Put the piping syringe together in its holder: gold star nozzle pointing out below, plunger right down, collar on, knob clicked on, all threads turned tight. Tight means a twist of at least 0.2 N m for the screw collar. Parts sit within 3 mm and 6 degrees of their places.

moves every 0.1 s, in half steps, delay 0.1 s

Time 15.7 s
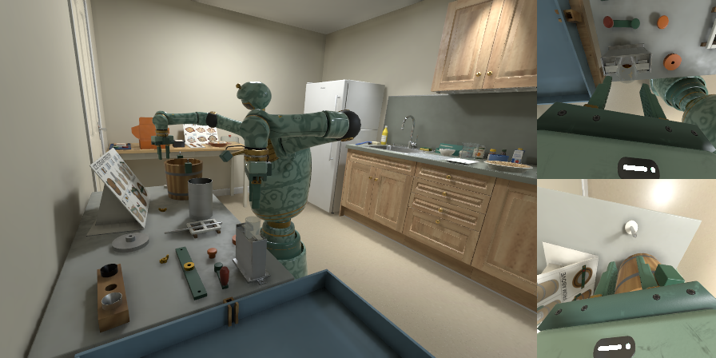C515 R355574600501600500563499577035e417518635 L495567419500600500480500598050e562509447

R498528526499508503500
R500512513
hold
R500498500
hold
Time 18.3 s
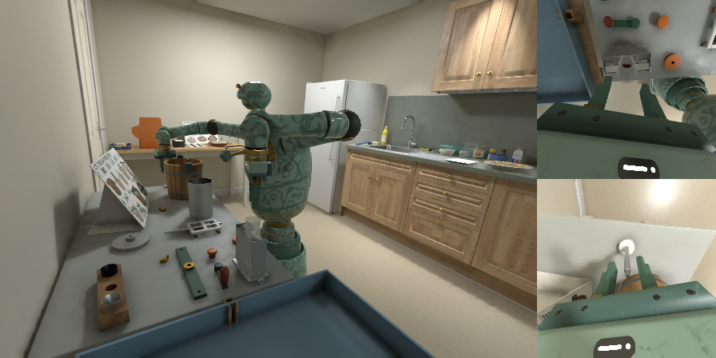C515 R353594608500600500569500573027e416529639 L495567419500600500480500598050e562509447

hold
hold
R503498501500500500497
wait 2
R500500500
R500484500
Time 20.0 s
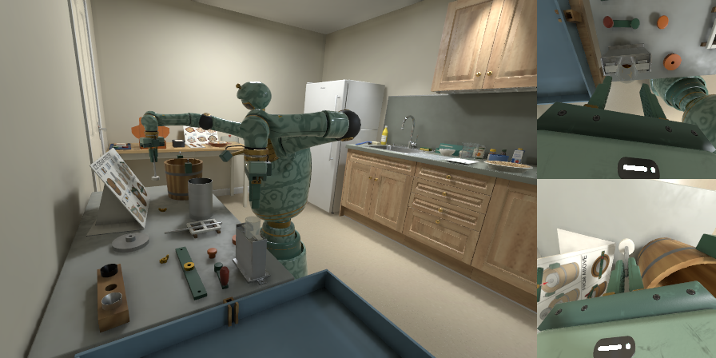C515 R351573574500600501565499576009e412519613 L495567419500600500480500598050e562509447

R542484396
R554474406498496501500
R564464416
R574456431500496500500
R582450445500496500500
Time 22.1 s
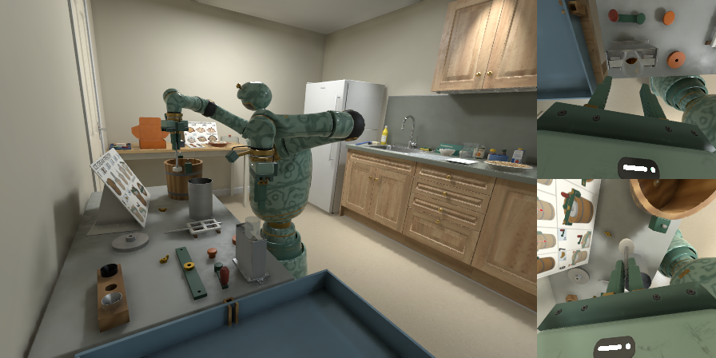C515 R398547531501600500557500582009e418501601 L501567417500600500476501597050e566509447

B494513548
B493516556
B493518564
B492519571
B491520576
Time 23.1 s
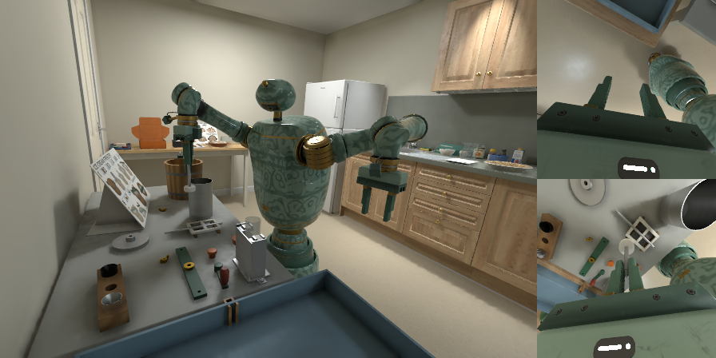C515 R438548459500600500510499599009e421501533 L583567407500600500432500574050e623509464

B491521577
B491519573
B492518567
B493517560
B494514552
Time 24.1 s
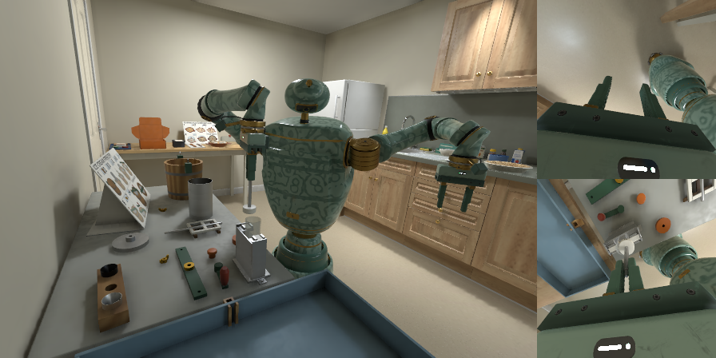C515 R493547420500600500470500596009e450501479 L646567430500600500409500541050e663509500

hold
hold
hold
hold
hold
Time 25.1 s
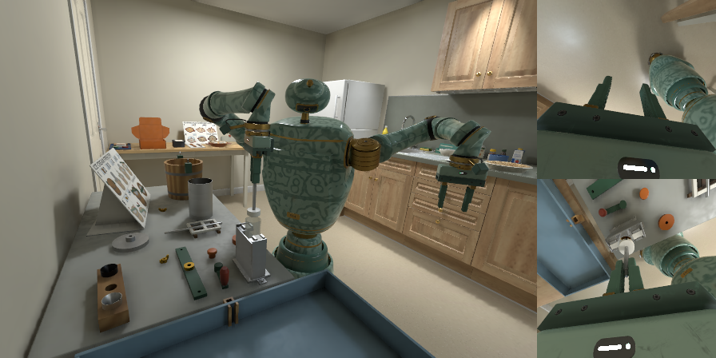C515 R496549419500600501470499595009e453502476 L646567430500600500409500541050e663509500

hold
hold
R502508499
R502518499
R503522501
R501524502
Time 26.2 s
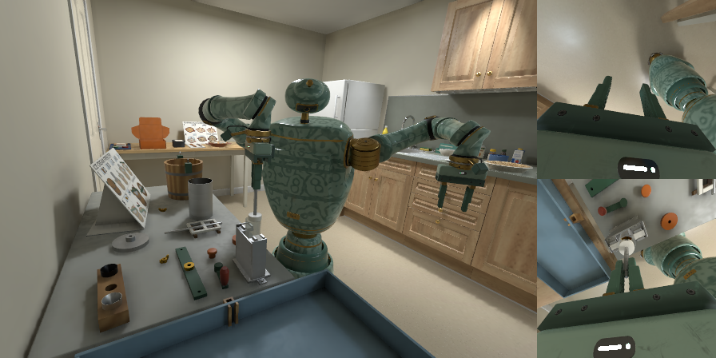C515 R496553418500600500470500596009e452504475 L646567430500600500409500541050e663509500

hold
hold
R498498501
R498494501
R498494501
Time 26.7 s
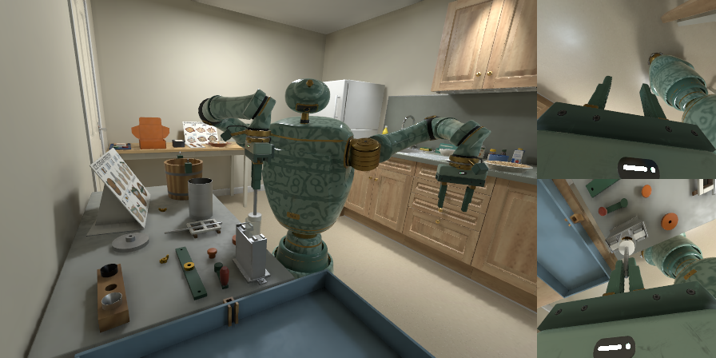C515 R496553419500600500470500596009e452504476 L646567430500600500409500541050e663509500

hold
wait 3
R499498503
R497498504
R496500502
R498504501
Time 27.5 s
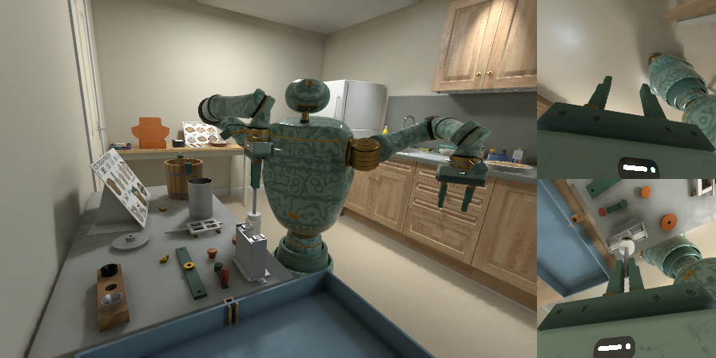C515 R495552419500600500470500596009e452504476 L646567430500600500409500541050e663509501

R500508500
R501508502
R501506502
R499506503
R501506502502500499500
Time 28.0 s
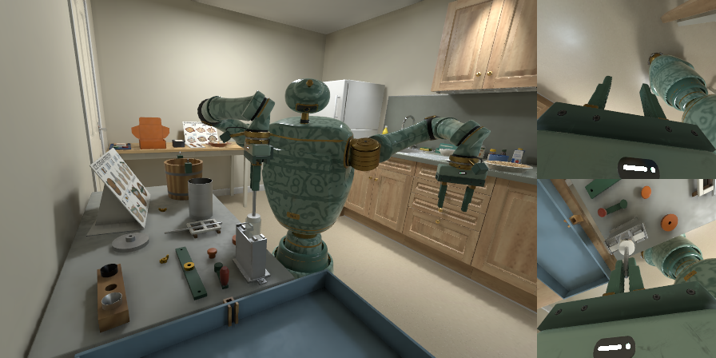C515 R495554419500600500470500596009e452504476 L646567430500600500409500541050e663509500

hold
hold
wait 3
R502500504
hold
hold
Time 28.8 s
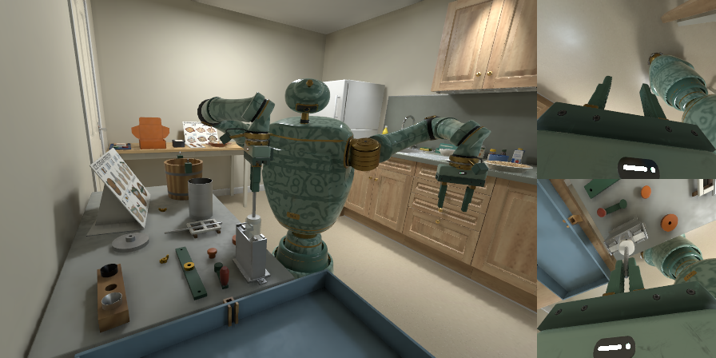C515 R495555419500600500471500596009e451505476 L646567430500600500409500541050e663509500

hold
R501518502
R501540502
R501552502
R501554502
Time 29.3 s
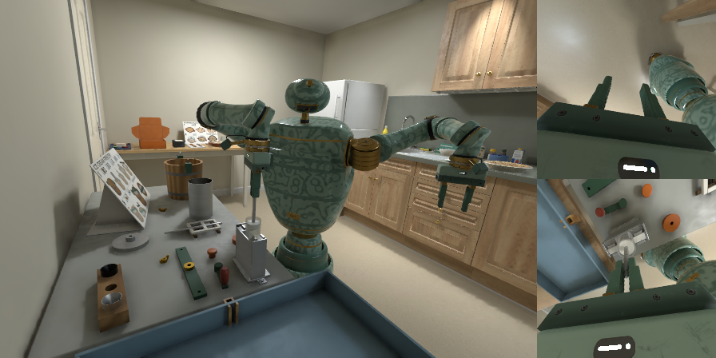C515 R495561419500600500471500596009e451507475 L646567430500600500409500541050e663509501

R502554504
R502552504
R499544503
R499534503
R501522502
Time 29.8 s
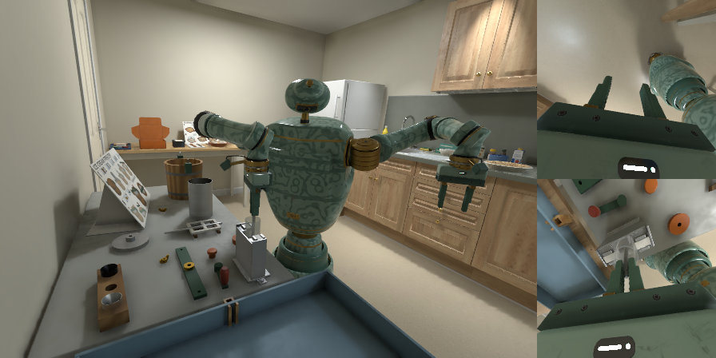C515 R495574419500600501471500596009e449515473 L646567430500600500409500541050e663509501

R501514502
R501508502
hold
hold
R500498500
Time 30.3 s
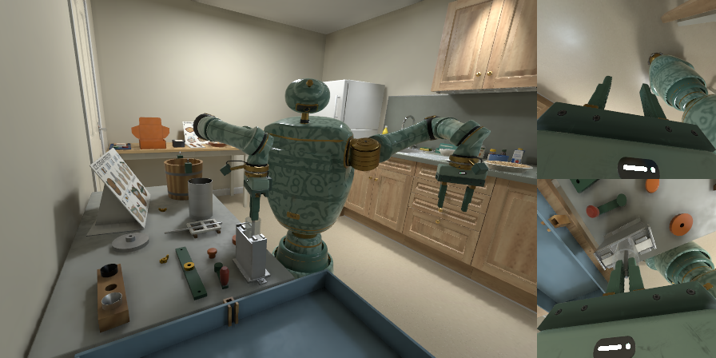C515 R495577419500600500471500596009e448517473 L646567430500600500409500541050e663509501

hold
R501498502500500500500
hold
hold
hold
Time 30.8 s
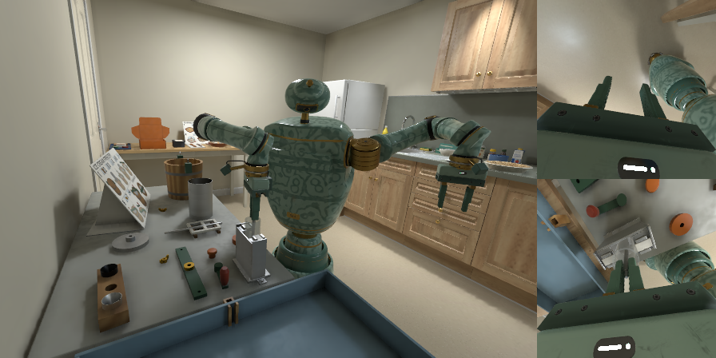C515 R495577419500600500471500596009e448517473 L646567430500600500409500541050e663509500

R500500500500500500521
hold
hold
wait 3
R498470501
R501444506500500500520
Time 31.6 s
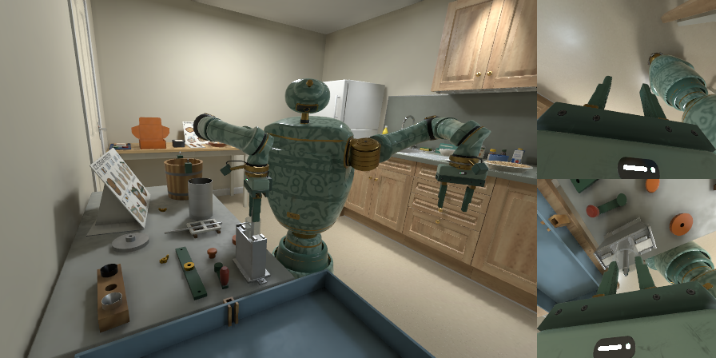C515 R495577419500600500471500596030e448517473 L646567430500600500409500541050e663509501

R515446533500498500500
R529470564500496500534
R529508584500496500500
R520538593501496497507
R507558598502494499500
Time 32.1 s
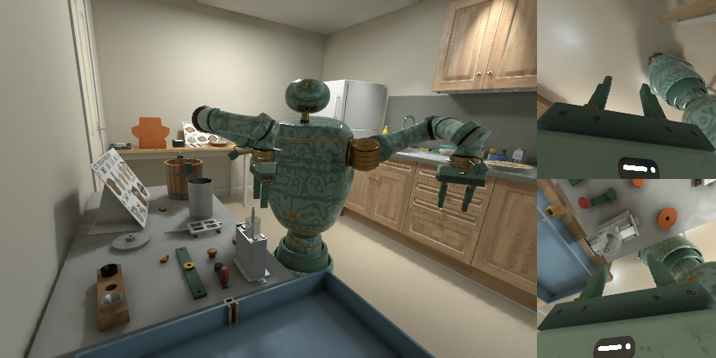C515 R500569430500600500469500595069e445511477 L646567430500600500409500541050e663509500

R497566597502494499500
R482572589502496499500
R467576579502496499500
R452582559502496499500
R444586539502494499500
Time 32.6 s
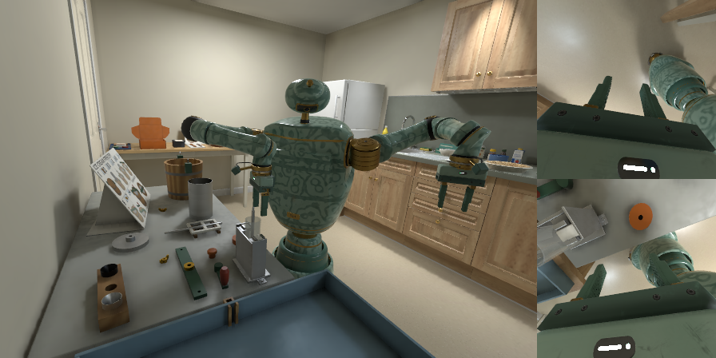C515 R497587453500600500465500594076e433521484 L646567430500600500409500541050e663509500

R441582522
R446574508500496500500
R460556501
R475536500500498500500
R489516501
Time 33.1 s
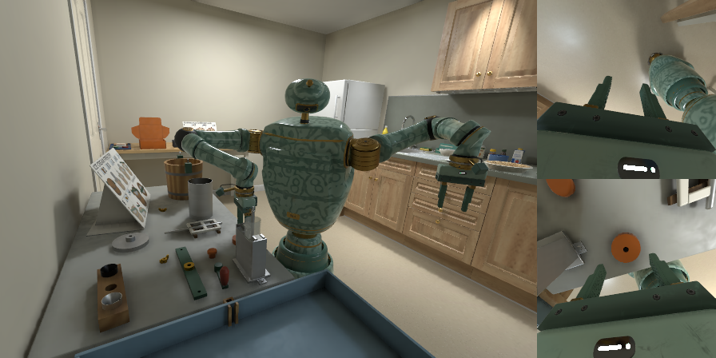C515 R483607458501600500461500592076e423532493 L646567430500600500409500541050e663509501

hold
hold
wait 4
R499498498
hold
hold
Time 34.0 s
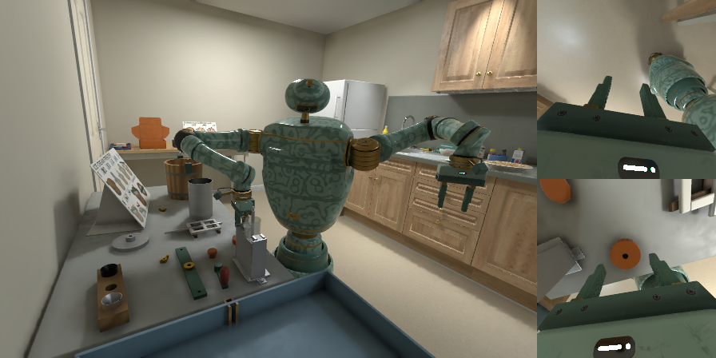C515 R481609458500600500461500592076e423533494 L646567430500600500409500541050e663509500

R500500500
hold
R500504500
R499518498
R496536497
R497542499
R497538499
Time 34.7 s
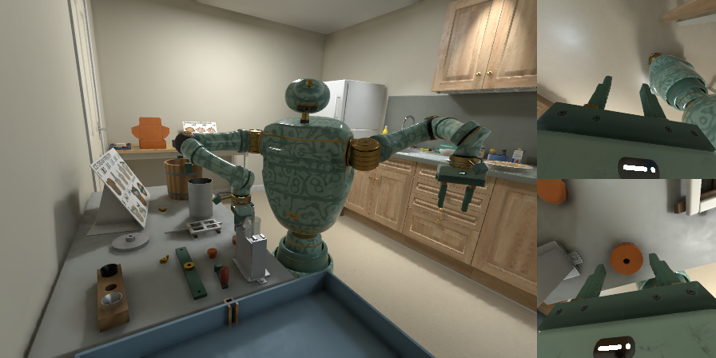C515 R481614458500600501461500592076e423536494 L646567430500600500409500541050e663509500

R500522500
hold
R501500502
hold
R500500500500500500475
hold
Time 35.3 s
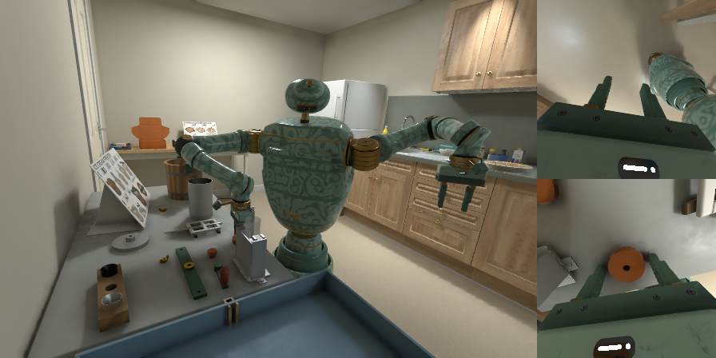C515 R481618458500600500461500592076e423539493 L646567430500600500409500541050e663509501

hold
hold
hold
R501498502500500500493
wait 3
R499470498500496500500
R499436498500492500500
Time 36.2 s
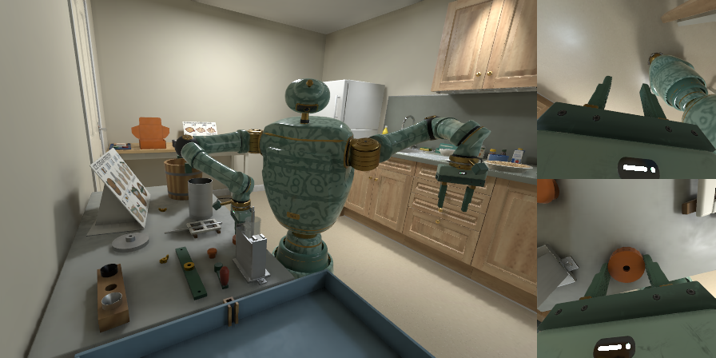C515 R481618458500600500461500592057e423539493 L646567430500600500409500541050e663509500

R502410495501486502500e495446507
R502396487501480502500
R506392477501478502500
R509394466500478500500
R513396457500480500500
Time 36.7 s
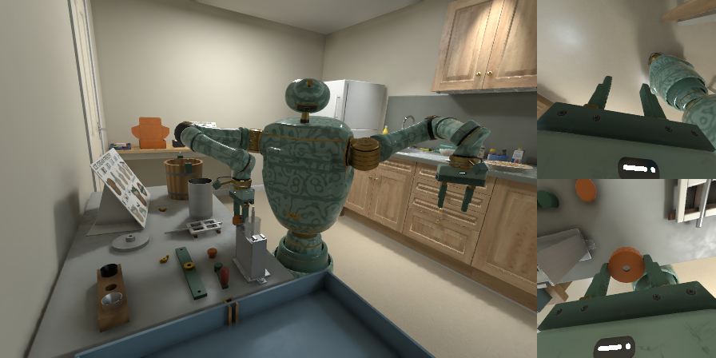C515 R482595455500600500448500586057e424524494 L646567430500600500409500541050e663509500

R517400450500480500500
R522406443501478502500
R527412436501478502500
R530422425500478500500
R531436418500480500500
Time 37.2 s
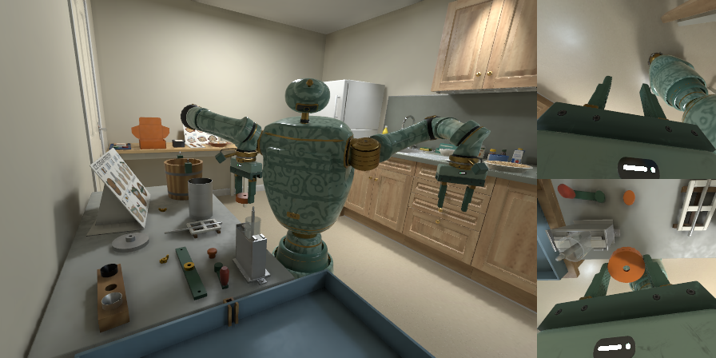C515 R487569441500600500432499574057e433509488 L646567430500600500409500541050e663509500

R530468416498480501500
R528498420498482501500
R518516441498488501500
R510518463497492499500
R503512485
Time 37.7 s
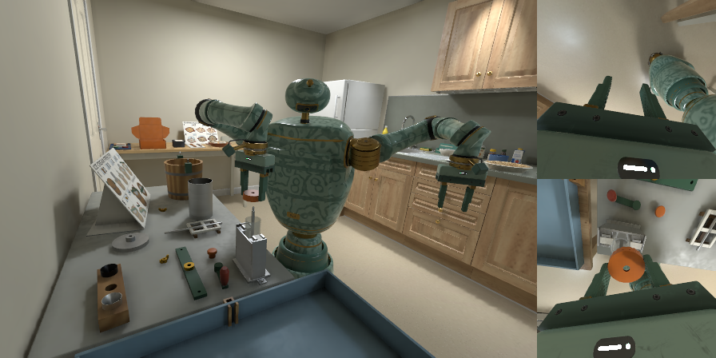C515 R494562421500600501421499561057e450505476 L646567430500600500409500541050e663509500

R500506496
hold
hold
hold
R501516502
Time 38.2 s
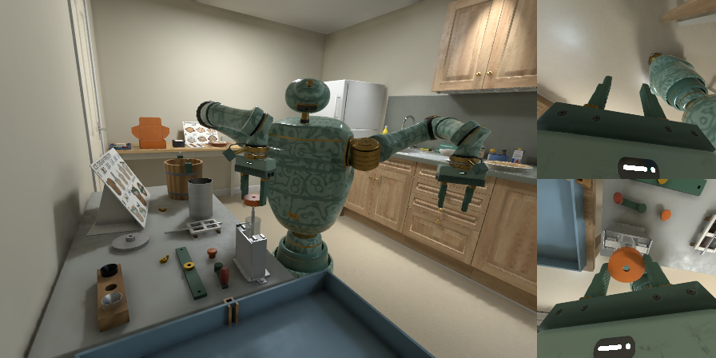C515 R495564419500600500420500560057e451507475 L646567430500600500409500541050e663509500

R501532502
R501538502
R501532502
R501528502
R501528502
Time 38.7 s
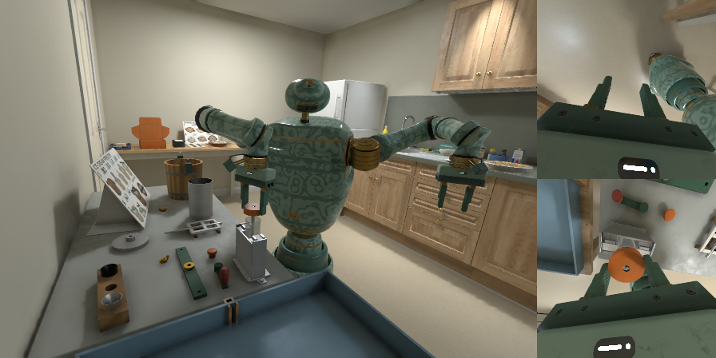C515 R495572419500600500420500560057e450511474 L646567430500600500409500541050e663509500

R500524500
R500520500
R501518502
R501518502
hold
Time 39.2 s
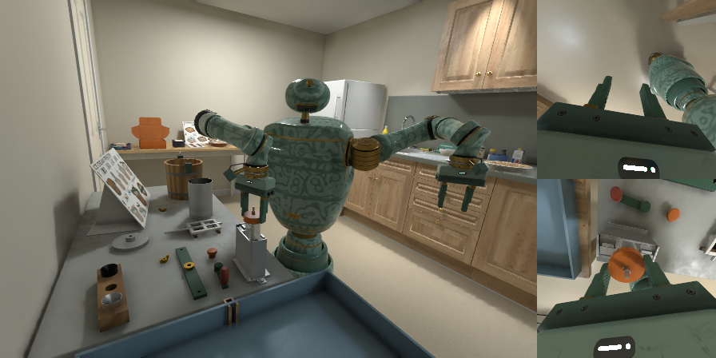C515 R495578419500600500420500560057e449514473 L646567430500600500409500541050e663509500

hold
R500504500500542500500
R500504500500586500500
R500504500500606500500
R500504500500608500500
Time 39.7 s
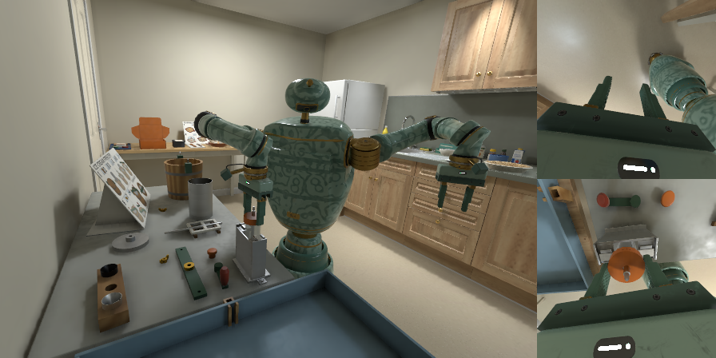C515 R495578419500600500449500586057e449515473 L646567430500600500409500541050e663509500

R500504500500608500500e495518498
R500504500500608500500
R501504502500606500500
R501502502498606501500
R501502502500608500500
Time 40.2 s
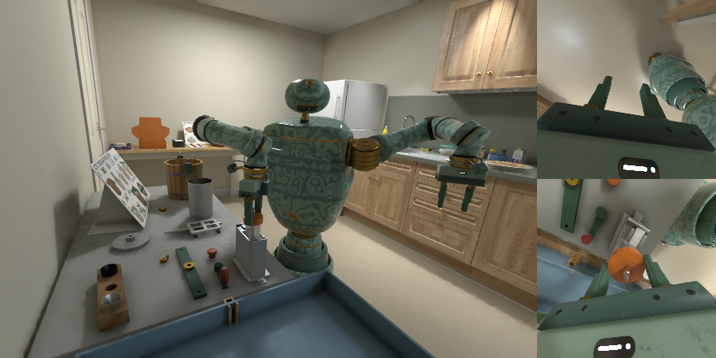C515 R495578419500600500543500590057e448519473 L646567430500600500409500541050e663509500

R501502502500608500500
R501502502500608500500
R501502502500608500500
R501502502499608498500e496524497
R501502502499606498500
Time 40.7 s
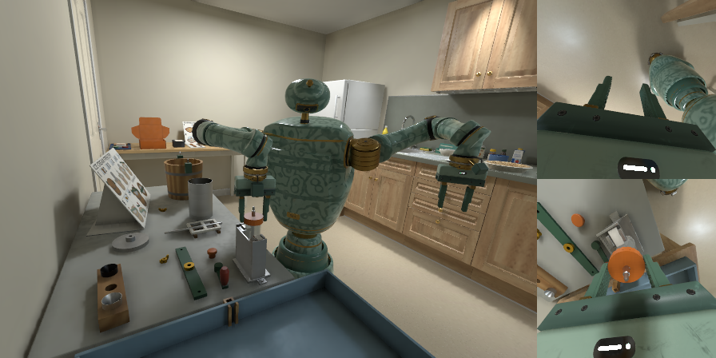C515 R495579419500600500599500515057e447522472 L646567430500600500409500541050e663509500

R501502502500606500500
R503502501500608500500
R503502501500608500500
R503502501499608498500
R501502502499608498500
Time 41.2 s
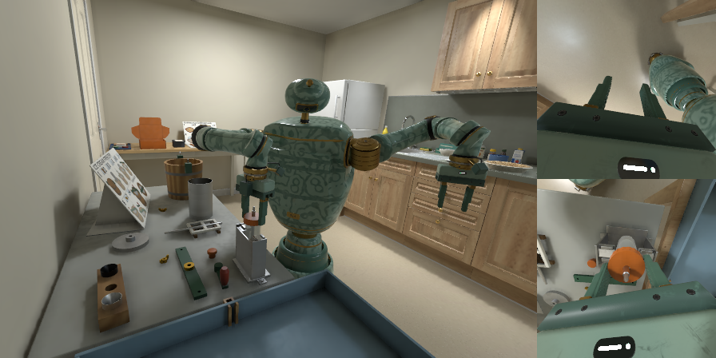C515 R495579419500600500568500426057e447527472 L646567430500600500409500541050e663509500

R501502502499608498500
R503502501499608498500e501530497
R503502501499606498500
R503502501499606498500
R503502501499608498500
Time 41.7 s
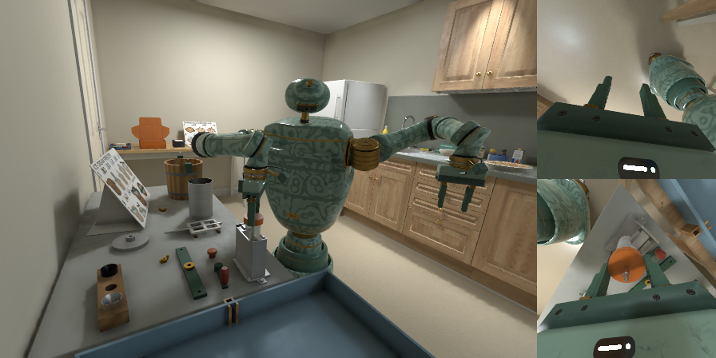C515 R495579419500600499477499403057e447533471 L646567430500600500409500541050e663509500

R503502501499608498500
R502502499499600498500
R503502501501564497500
hold
R501502502
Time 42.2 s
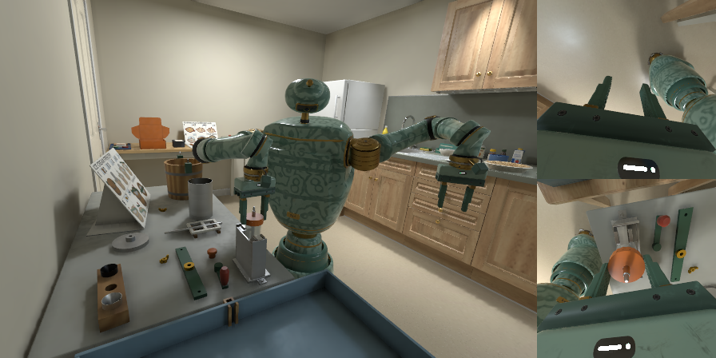C515 R495579418500600499416500446057e447538471 L646567430500600500409500541050e663509500

R501502502500502500500
hold
hold
R500500500500500500500
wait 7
R500500500500500500510
hold
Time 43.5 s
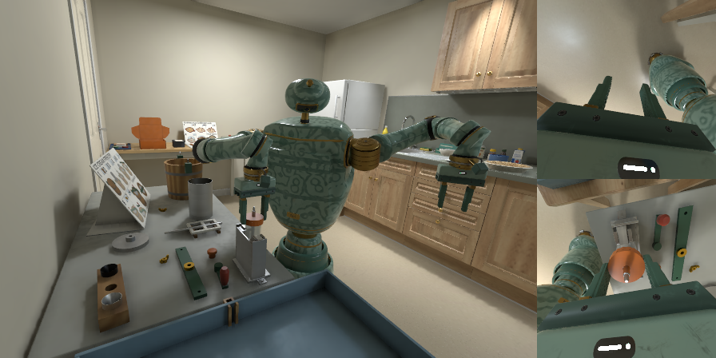C515 R495579418500600499415499447057e447538471 L646567430500600500409500541050e663509500

hold
hold
hold
R501498502500472500500
R501500502502430499500
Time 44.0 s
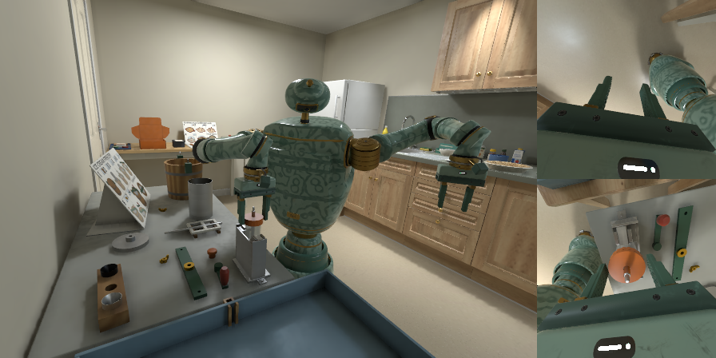C515 R495579418500600499417500445067e447538471 L646567430500600500409500541050e663509500

R501500502503402501500
R498500501501394502500
R500498500500392500500
R501498502502392499500
R499498503502394499500
